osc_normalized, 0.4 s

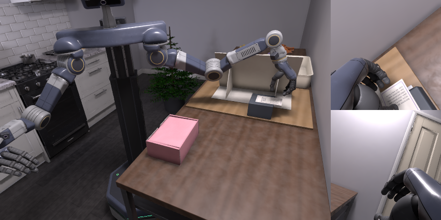R 606 -218 156, 17 83 -52, 37 44 82, 37, tips 15 21 124, 21 72 125, 3 73 125, -12 73 122, -27 75 109. L 275 752 149, -14 -21 -97, -54 -80 25, 40, tips 15 -19 125, 21 -75 125, 4 -74 126, -13 -75 122, -27 -77 109. Base. Camera 1110 179 587, -87 4 -49, 9 99 -8

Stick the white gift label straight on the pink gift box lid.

[0.002, 0.003, -0.001, 0.000, 0.000, 0.000, 0.23, 0.000, 0.000, 0.000, 0.000, 0.000, 0.000, 0.000, 0.000, 0.000, 0.000, 0.000, 0.000, 0.000, 0.000, 0.000, 0.003, 0.106, -0.271, -0.164, 0.099, 0.012, 0.15, 0.000, 0.000, 0.000, 0.000, 0.000, 0.000, 0.000, 0.000, 0.000, 0.000, 0.000, 0.000, 0.000, 0.000, 0.000, 0.000, 0.000, 0.000]
